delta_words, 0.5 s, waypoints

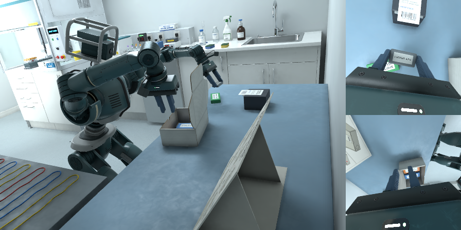R -66 318 853, 10 95 29, -95 1 31, 25. L 184 420 1419, 44 85 -29, -54 0 -84, 69. Base. Camera 546, -6 37 93, 99 15 0

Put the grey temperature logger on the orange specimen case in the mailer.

R right 0 L left 136 up 13 near 141 ccw 8 close 5 B500500500
